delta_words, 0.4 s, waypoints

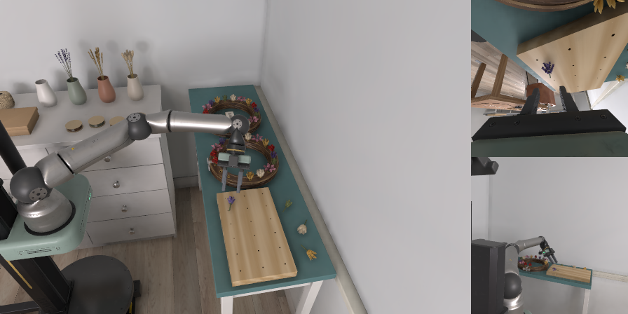R 4 825 753, -10 71 -70, 99 0 -14, 40. Base. Camera 928, 2 67 74, 100 -2 0

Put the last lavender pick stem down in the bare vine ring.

R down 55 ccw 2 B500500500
